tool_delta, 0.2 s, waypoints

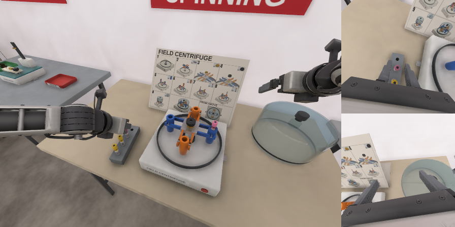R 361 253 369, 13 70 70, 98 0 -18, 110. L -179 384 340, 14 78 61, 98 0 -22, 34. Base. Head -1 44. Camera 490, 0 69 72, 100 0 0

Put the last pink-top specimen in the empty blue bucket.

L490501515500500500500 B500500500 E500499
